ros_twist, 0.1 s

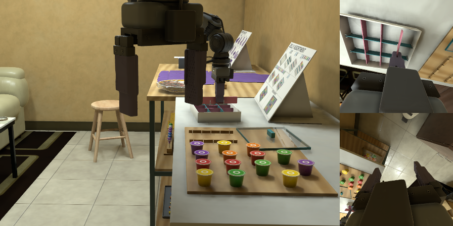R 578 -213 278, 0 0 -100, 0 -100 0, 94. L -80 521 77, 0 0 -100, 85 -53 0, 1. Base. Camera 1000 -517 389, -78 58 -24, 60 80 1

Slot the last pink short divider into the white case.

right_twist: {linear: {x: 0.000, y: 0.000, z: 0.000}, angular: {x: 0.00, y: 0.00, z: 0.00}}
right_gripper: {position: 0.094}
left_twist: {linear: {x: 0.008, y: -0.004, z: -0.061}, angular: {x: 0.14, y: -0.14, z: 0.01}}
left_gripper: {position: 0.000}
cmd_vel: {linear: {x: 0.000, y: 0.000}, angular: {z: 0.00}}
